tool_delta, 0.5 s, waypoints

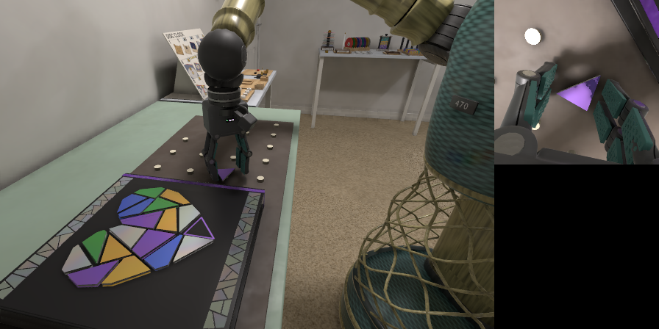R -44 295 509, 0 100 0, -92 0 -40, 58. Camera 1110, 0 50 87, 100 0 0

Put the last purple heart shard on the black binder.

R500499503500500500481
